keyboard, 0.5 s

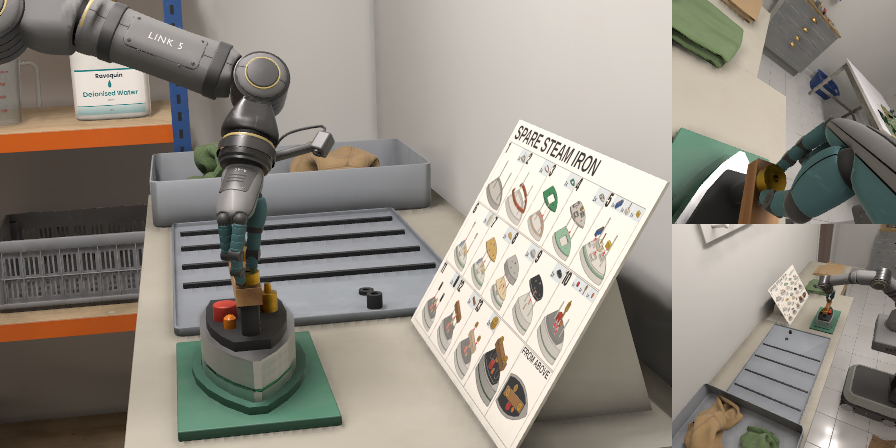R -111 318 1095, 1 100 0, -31 1 -95, 11, tips 12 23 104, 13 55 105, 6 38 52. Base. Camera 467, -1 24 97, 100 4 0

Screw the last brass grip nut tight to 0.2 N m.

> e38 x11
